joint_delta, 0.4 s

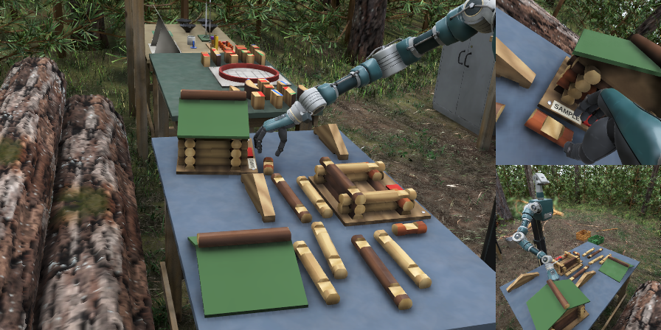R joints 23 51 -36 66 19 -36 57, 586 -495 59, 13 -8 -99, 85 -50 16, 45, tips 15 17 125, 21 76 126, 4 76 125, -12 77 121, -27 79 109. Torso joints 849. Base. Camera 1525 1010 789, -45 -79 -41, -88 48 4

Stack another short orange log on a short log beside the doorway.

R497472503458469531509501t500500500i500500500m500500500r500500500l500500500
